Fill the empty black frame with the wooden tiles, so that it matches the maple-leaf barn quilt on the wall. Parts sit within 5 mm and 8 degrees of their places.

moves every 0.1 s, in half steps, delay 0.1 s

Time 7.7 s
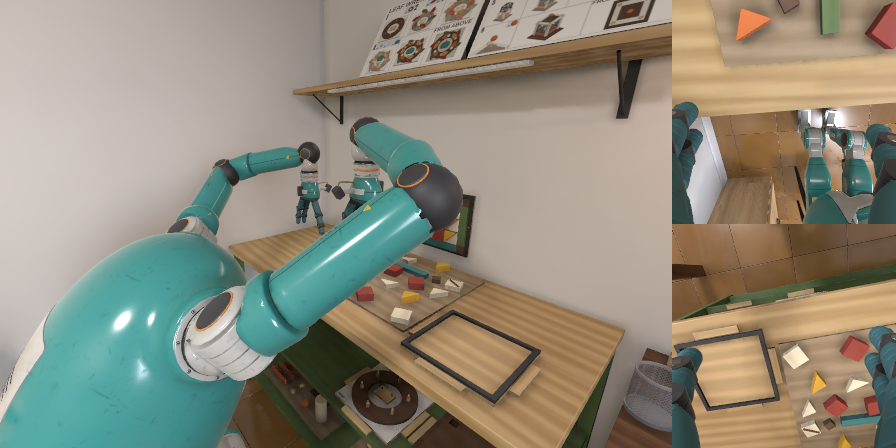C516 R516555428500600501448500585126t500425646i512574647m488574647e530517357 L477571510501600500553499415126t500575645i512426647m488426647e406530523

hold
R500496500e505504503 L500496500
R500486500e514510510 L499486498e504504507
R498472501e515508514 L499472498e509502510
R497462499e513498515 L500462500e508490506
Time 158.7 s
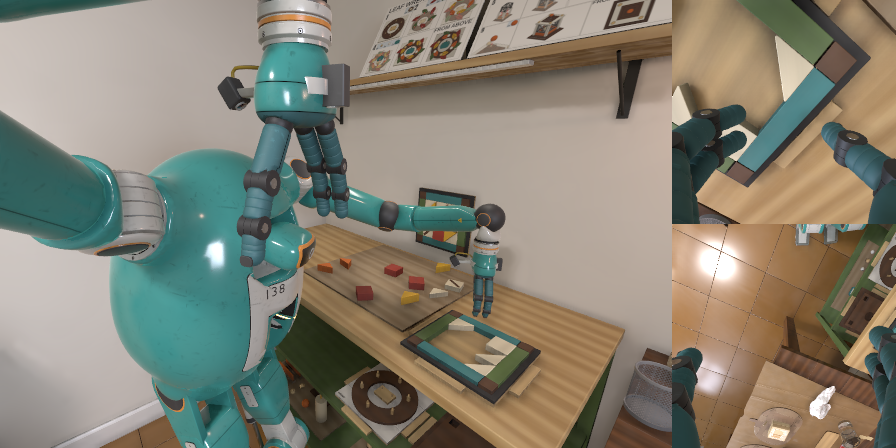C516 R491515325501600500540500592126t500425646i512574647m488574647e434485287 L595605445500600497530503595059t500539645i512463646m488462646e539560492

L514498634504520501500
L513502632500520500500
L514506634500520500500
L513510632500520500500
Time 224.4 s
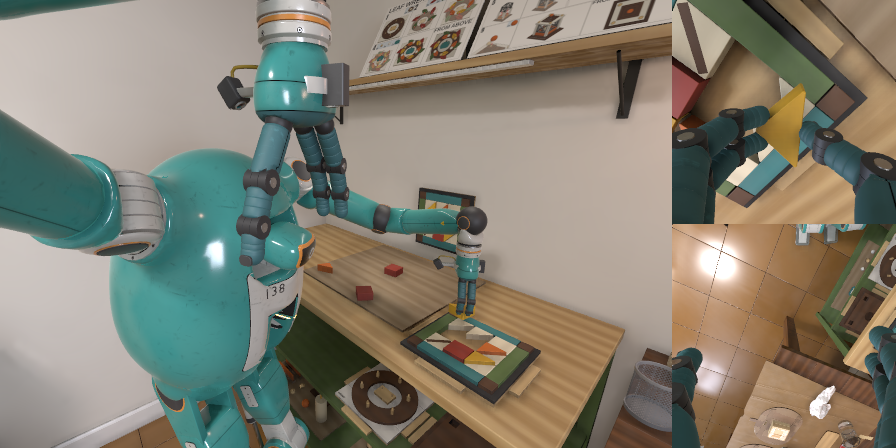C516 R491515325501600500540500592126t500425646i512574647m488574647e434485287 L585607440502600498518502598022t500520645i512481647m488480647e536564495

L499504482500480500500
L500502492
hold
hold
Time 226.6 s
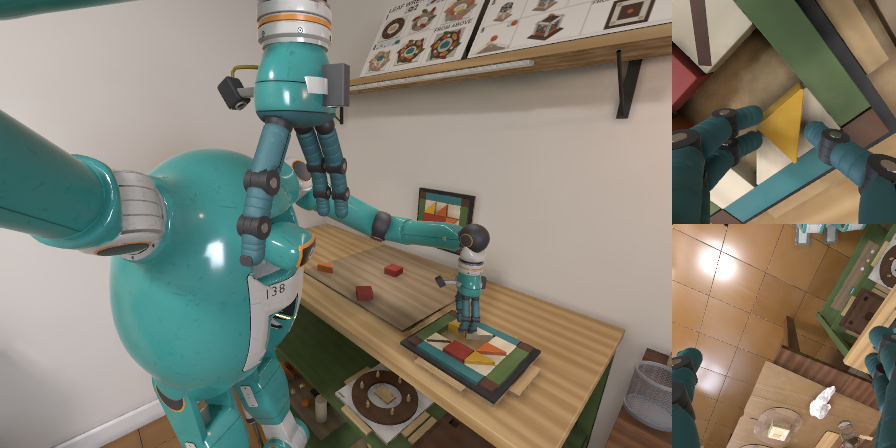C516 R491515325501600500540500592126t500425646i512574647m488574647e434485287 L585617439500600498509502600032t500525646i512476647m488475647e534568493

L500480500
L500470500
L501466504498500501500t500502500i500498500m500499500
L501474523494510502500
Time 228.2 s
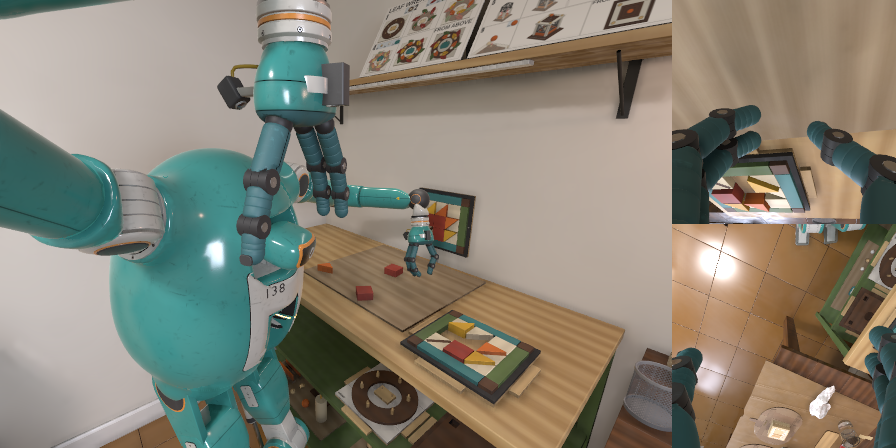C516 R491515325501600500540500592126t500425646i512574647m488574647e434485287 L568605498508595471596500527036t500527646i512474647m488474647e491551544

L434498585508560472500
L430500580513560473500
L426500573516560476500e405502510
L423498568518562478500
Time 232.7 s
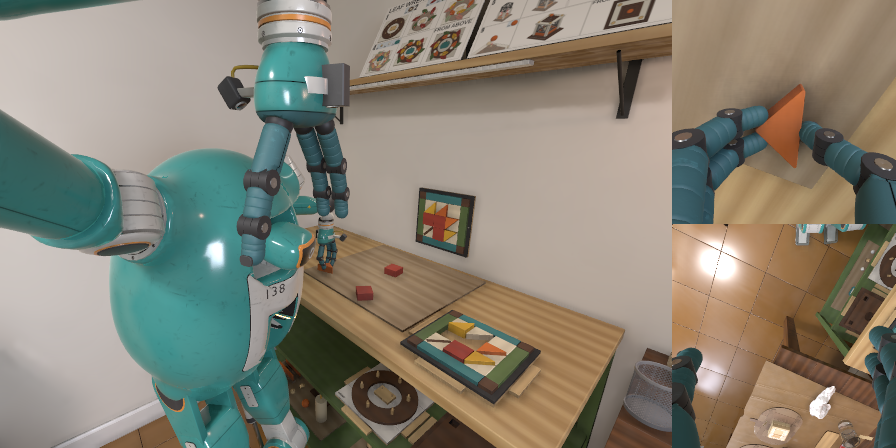C516 R491515325501600500540500592126t500425646i512574647m488574647e434485287 L490618536500600500452500412023t500520645i512480646m488480646e415559528

L500488500
L500476500
L500464500e500488506
L501458502e500486508
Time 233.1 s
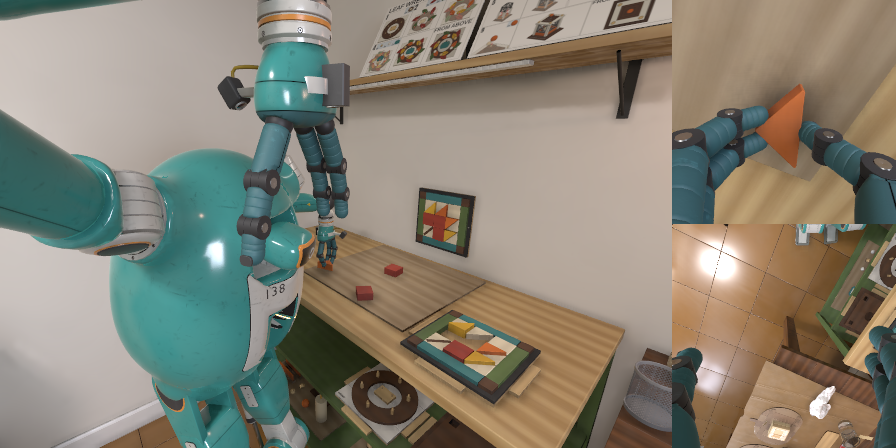C516 R491515325501600500540500592126t500425646i512574647m488574647e434485287 L490614536500600500452500412022t500519645i512480646m488480646e415558529

L500460500e500484508
L500470500e500488506
L500484500
L500494500
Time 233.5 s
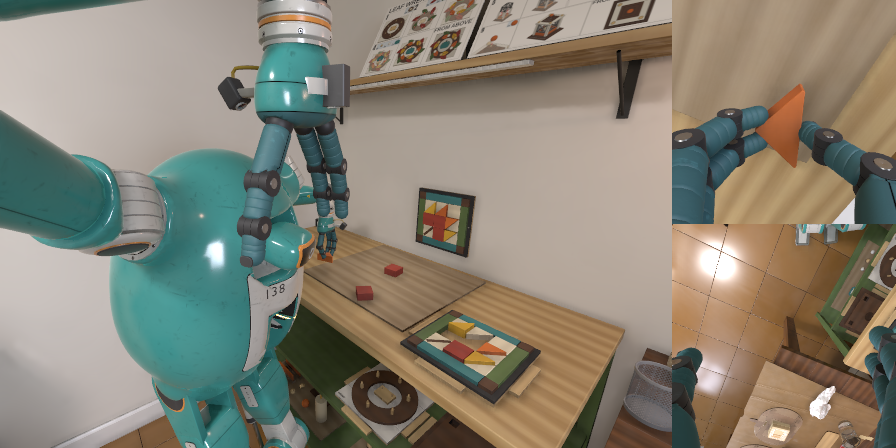C516 R491515325501600500540500592126t500425646i512574647m488574647e434485287 L490606536501600500452500412022t500519645i512480646m488480646e415555530

hold
hold
L513498502500490500500
L531496505501476502500
L552494505501460502500
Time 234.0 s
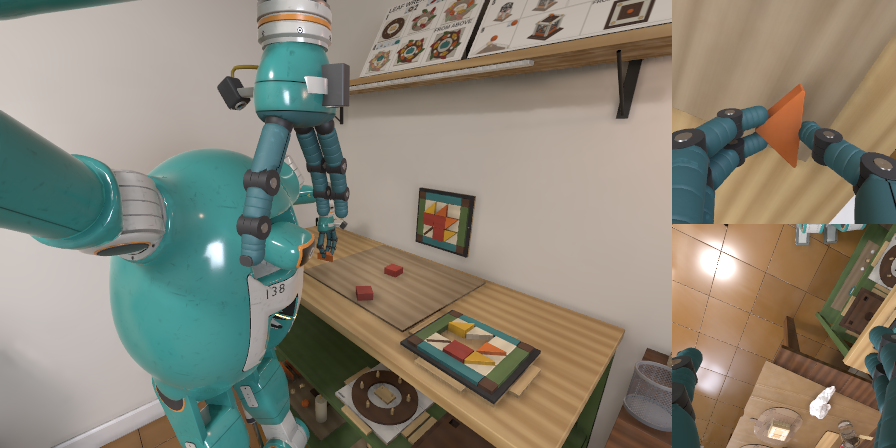C516 R491515325501600500540500592126t500425646i512574647m488574647e434485287 L491606536501600500454500411022t500519645i512480646m488480646e416555531

L568492504501446502500
L578490501501440502500e580504542
L585492497501436502500e584480547
L587494490500434500500e588476542
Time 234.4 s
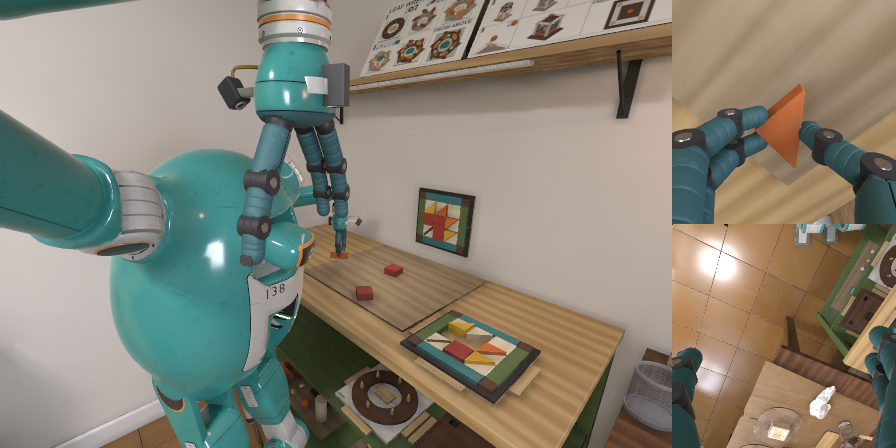C516 R491515325501600500540500592126t500425646i512574647m488574647e434485287 L508604537500600500496500400022t500519645i512480646m488480646e436557541

L589496483500434500500e591472537
L589496477500434500500e592480528
L588498473501434502500e597476522
L587498465501434502500e598486512
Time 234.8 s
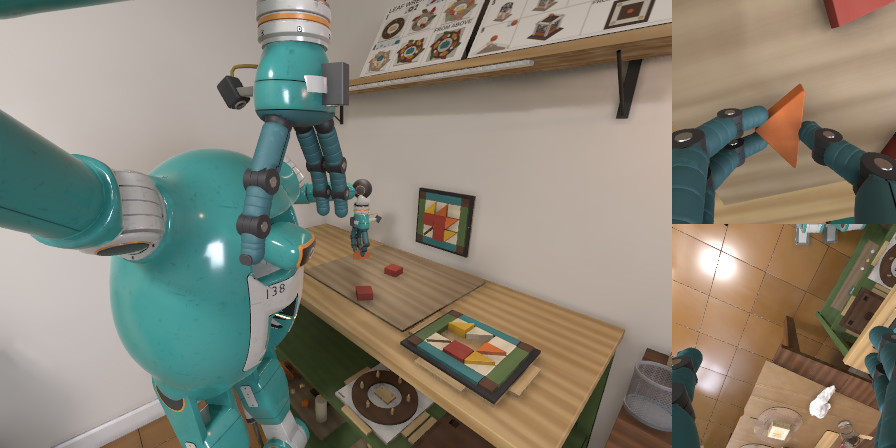C516 R491515325501600500540500592126t500425646i512574647m488574647e434485287 L525603533500600500539500408022t500519645i512480646m488480646e451553547

L588500458501434502500e599500501
L587502450500434500500
L585500444500434500500
L581502437501436502500
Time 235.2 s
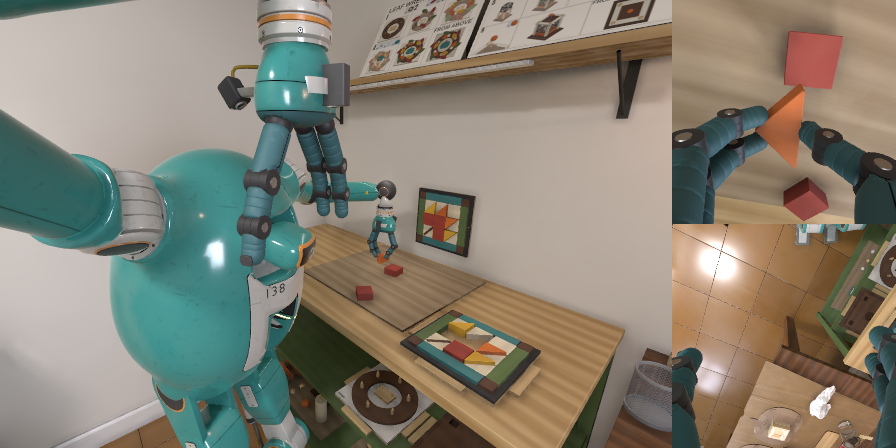C516 R491515325501600500540500592126t500425646i512574647m488574647e434485287 L547603522499600500583501444022t500519645i512480646m488480646e479552546

L581500431501436502500
L580500425501436502500
L577500418500434500500i500508497e595502460
L573502411502434499500e592504453
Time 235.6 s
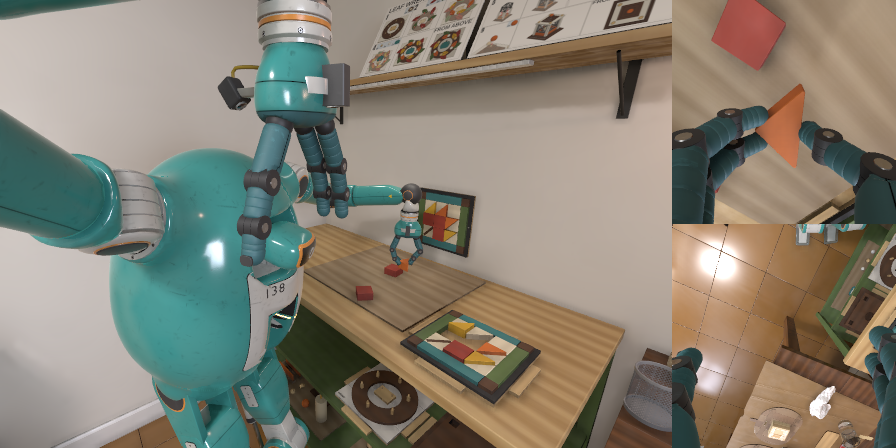C516 R491515325501600500540500592126t500425646i512574647m488574647e434485287 L562603509498600499599502483022t500519645i512480646m488480646e496554541

L567502406501436502500e587512444
L563500399500434500500e584516434
L557502394503434501500e579512430
L553504387503436501500e576512422
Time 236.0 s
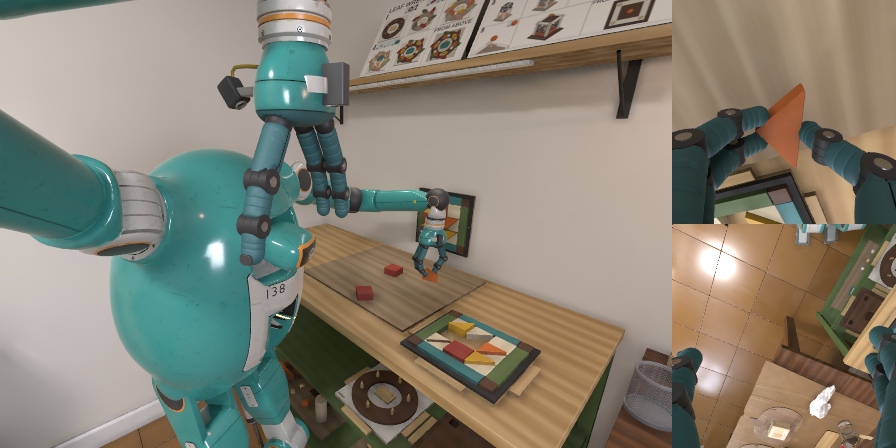C516 R491515325501600500540500592126t500425646i512574647m488574647e434485287 L579604486498600499592502540022t500520645i512480646m488480646e520556524

L546504385502436499500e566518417
L539504381500434500500e562512416
L534504379500434500500e556510410
L526508375503434501500
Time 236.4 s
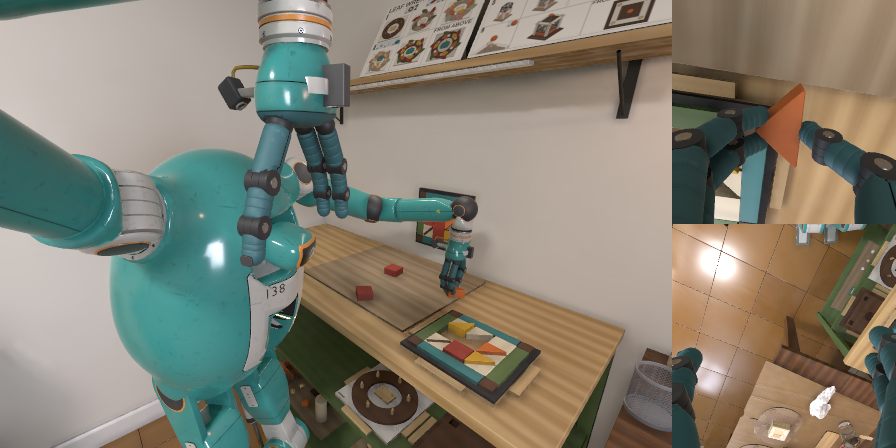C516 R492515325501600500540500592126t500425646i512574647m488574647e434485287 L588605464498600499566502575022t500520645i512480646m488480646e531558510

L518510375503438501500
L510512390502446499500
L506508410500454500500
L501506437500468500500
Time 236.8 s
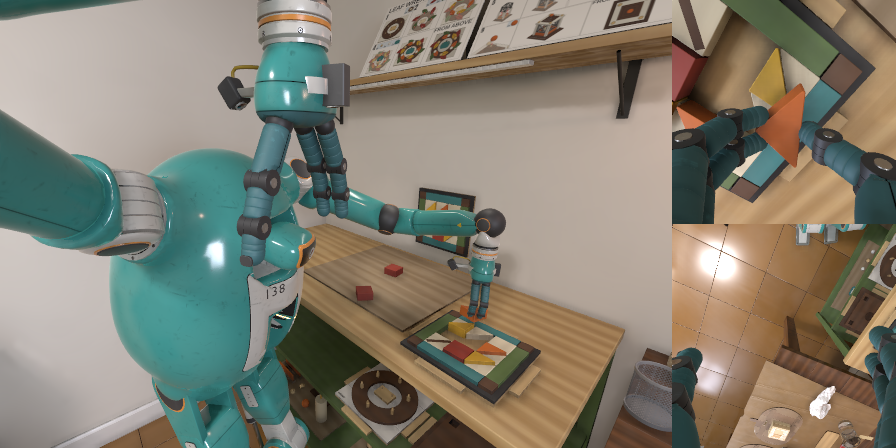C516 R492515325501600500540500592126t500425646i512574647m488574647e434485287 L592608435497600499521501598022t500520645i512480646m488480646e541562483

L499504463500482500500
L499502484500490500500
L500502494
hold
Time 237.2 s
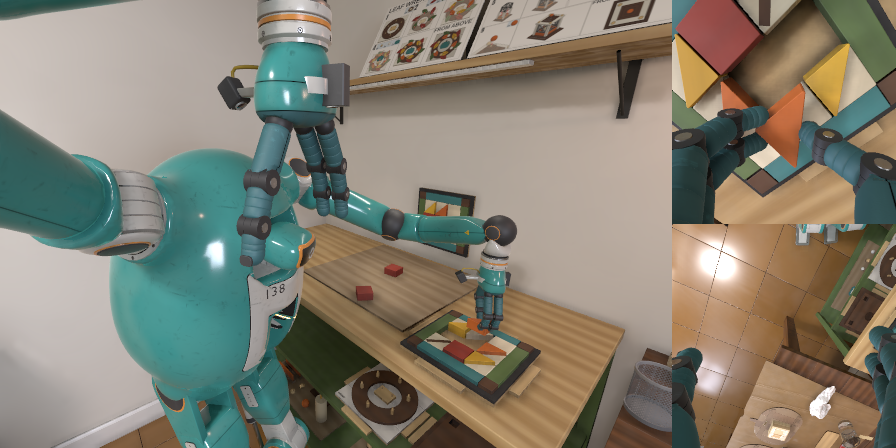C516 R491515325501600500540500592126t500425646i512574647m488574647e434485287 L592608428497600499508501600022t500520645i512480646m488480646e541563479

hold
L501506502499500498500
L501516502
L501524502
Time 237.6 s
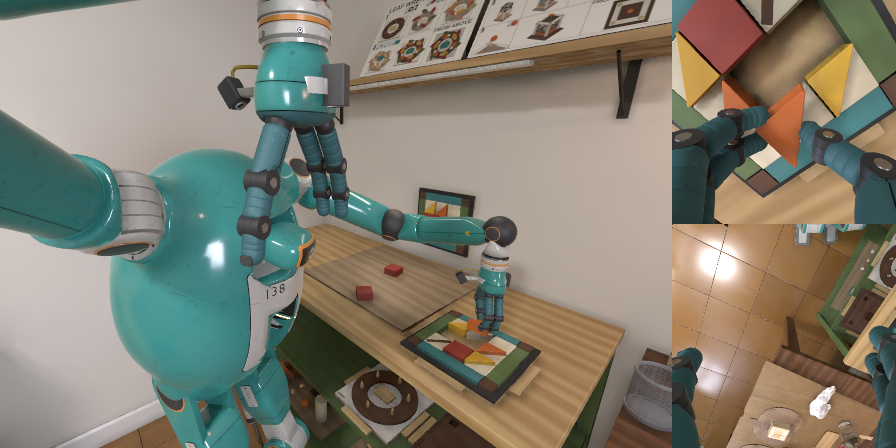C516 R491515325501600500540500592126t500425646i512574647m488574647e434485287 L592609428498600499508501600022t500520645i512480646m488480646e541563479

L500526500
L500522500
L500518500
L505512503
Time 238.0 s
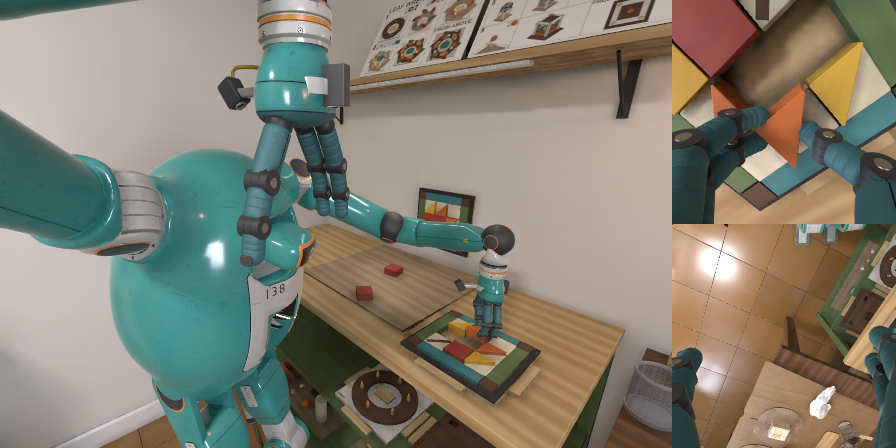C516 R491515325501600500540500592126t500425646i512574647m488574647e434485287 L593615428498600499508501600022t500520645i512480646m488480646e540565479

L508506504
L505504503
L503506501t500494498i500505498m500506498
L500504500t500498499i500502499m500502499
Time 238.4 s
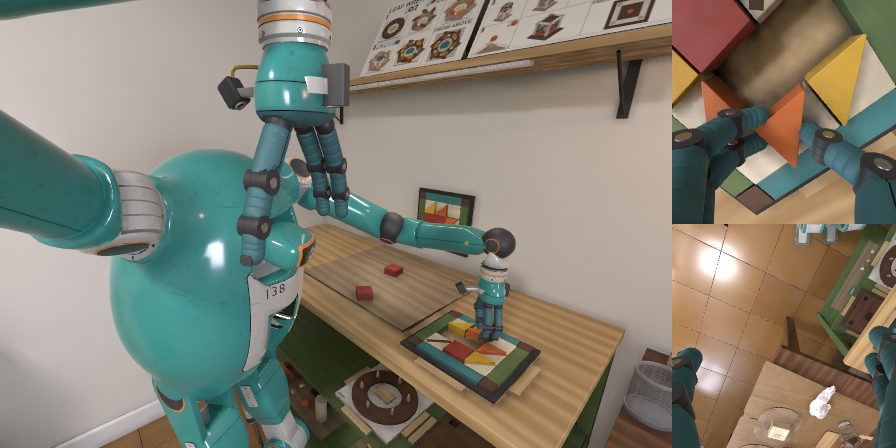C516 R491515325501600500540500592126t500425646i512574647m488574647e434485287 L594616428498600499508502600022t500520645i512480646m488480646e540565479

Lt500501500i500499500m500499500
Lt500502500i500498500m500498500
Lt500503500i500497500m500496500
Li500497500
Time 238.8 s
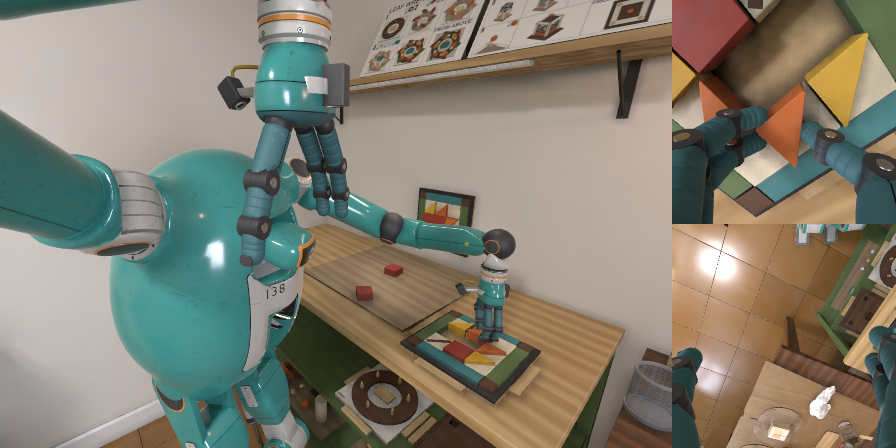C516 R491515325501600500540500592126t500425646i512574647m488574647e434485287 L594617428498600499508501600025t500521645i512479646m488479646e540565478

hold
Lt500502500
hold
hold
Lt500501500
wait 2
L500490500i500499501
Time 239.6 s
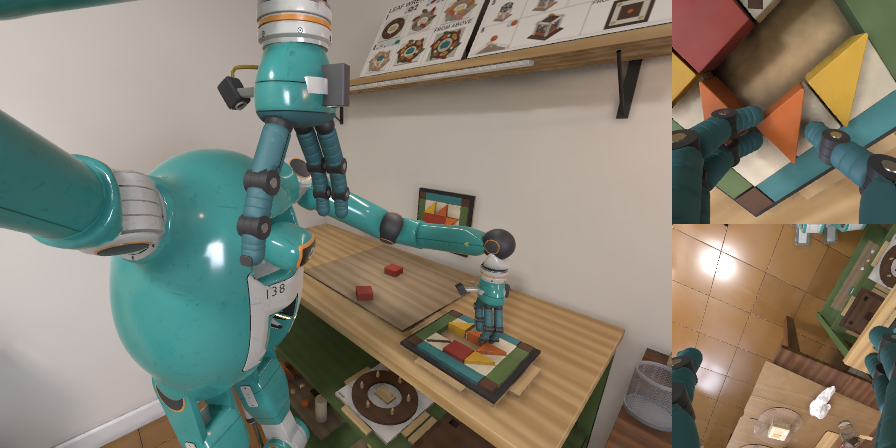C516 R491515325501600500540500592126t500425646i512574647m488574647e434485287 L594617428498600499508501600032t500525645i512476646m488476646e540565479

L500480500
L500470500
L499466504500498500500t500505500i500496500m500495500
L493472523494494502500t500513500i500488500m500487500
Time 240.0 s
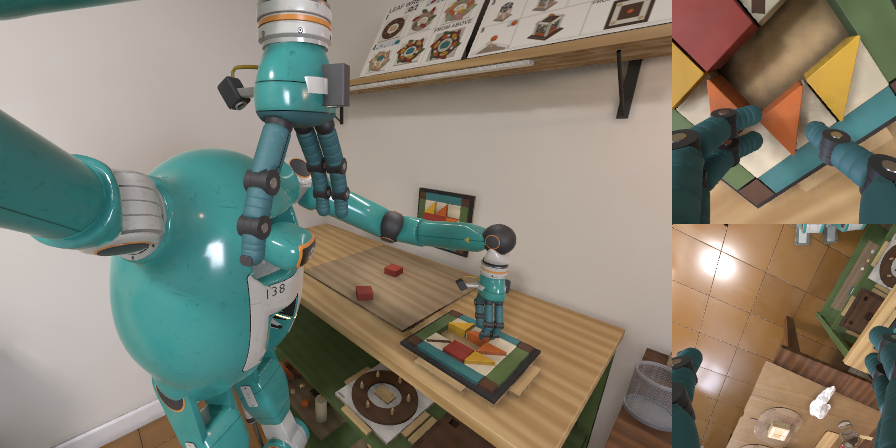C516 R491515325501600500540500592126t500425646i512574647m488574647e434485287 L594613428498600499508501600033t500525645i512475647m488476646e541564479

L483484547489488504500t500513500i500487500m500487500
L470490580487480504500e462522587
L462486608485472505500e446524609
L454488623486468502500
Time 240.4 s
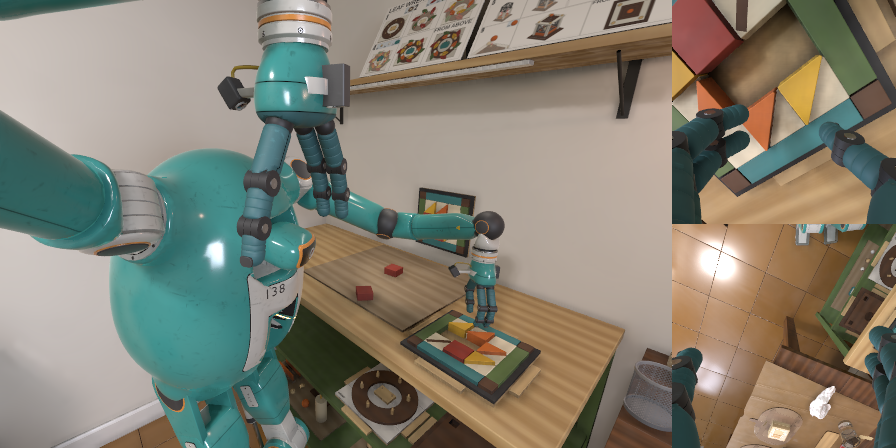C516 R492515325501600500540500592126t500425646i512574647m488574647e434485287 L590608439497600492499508600057t500538645i512464647m488464647e537566491

L452492628490468501500
L450494629494468502500
L450498629496466501500
L452500628501466502500e411488584
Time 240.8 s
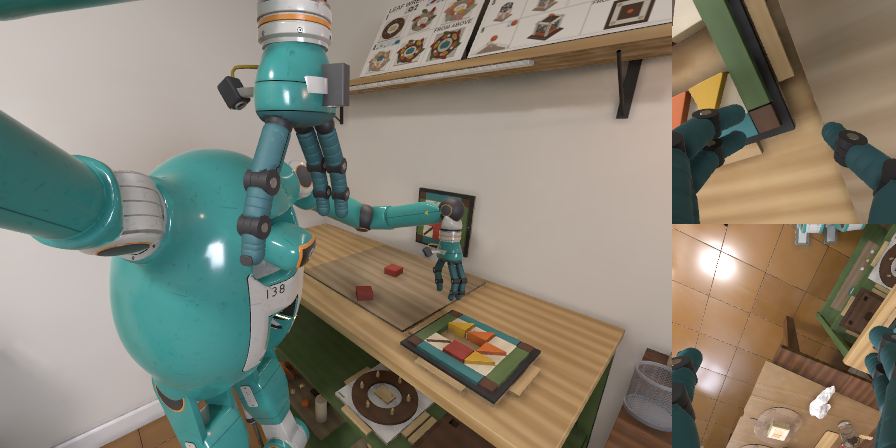C516 R491515325501600500540500592126t500425646i512574647m488574647e434485287 L579606466500599483475516596059t500539645i512462647m488462646e520567517

L450502629505468503500e413486571
L449504627509468503500e414482562
L450506629511468503500e418480553
L450508629514468504500
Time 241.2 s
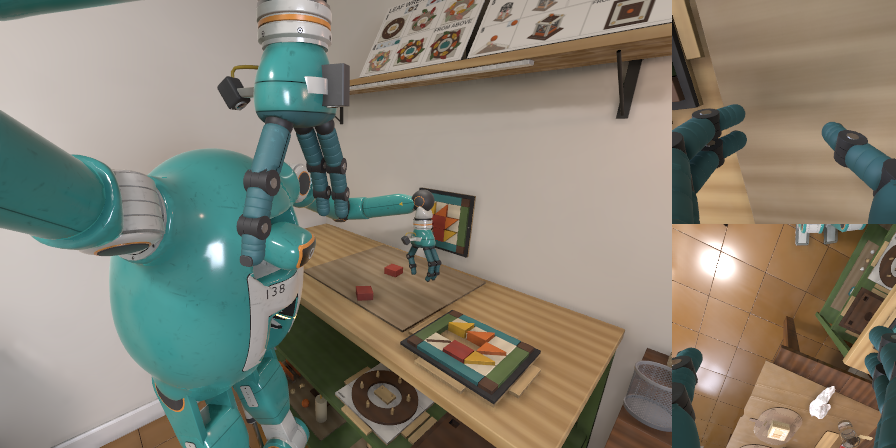C516 R491515325501600500540500592126t500425646i512574647m488574647e434485287 L568606494503599486452514587060t500539645i512462647m488462646e500564534

L450512624514468506500
L458514607513472507500
L466514586511478507500
L477512560508484506500
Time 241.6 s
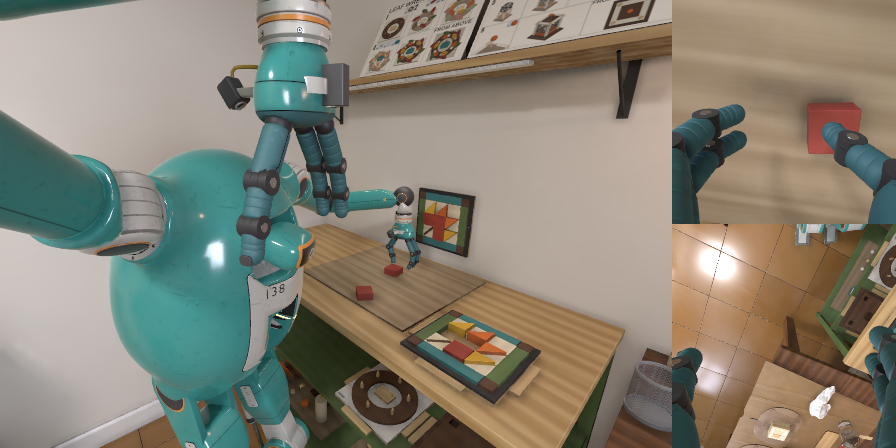C516 R491515325501600500540500592126t500425646i512574647m488574647e434485287 L557608523502600497431504573060t500539645i512462647m488462646e483559543

L486508536505490503500
L493504517
hold
hold
